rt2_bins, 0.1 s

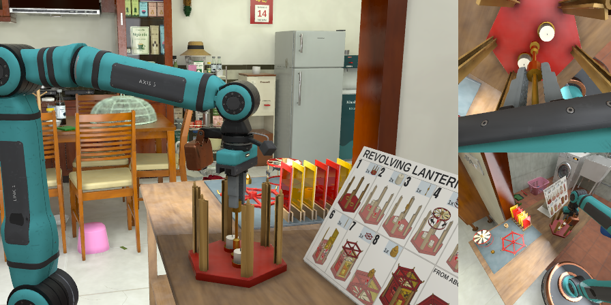R 492 -280 154, 0 1 -100, -74 -67 0, 21. Camera 124 -1265 491, 33 92 -21, 94 -33 1

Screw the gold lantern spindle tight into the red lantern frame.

0 128 128 126 128 128 128 254
